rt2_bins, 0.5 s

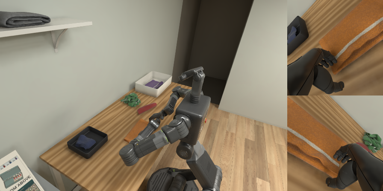R 317 -116 45, 2 0 -100, 100 5 2, 59, tips 15 10 124, 21 83 125, 4 84 125, -13 84 121, -28 86 110. L 278 128 53, -21 0 -98, -98 -1 21, 56, tips 14 -11 124, 21 -82 125, 4 -82 125, -13 -83 122, -28 -85 110. Base. Camera -153 1007 1052, 41 -76 -50, -87 -50 5

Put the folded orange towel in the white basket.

0 132 129 124 129 118 130 97 128 128 128 128 129 128 128 128 128 128 129 128 128 129 128 144 126 116 128 82 138 96 128 130 128 128 126 128 128 126 128 128 126 128 128 126 128 128 128 128
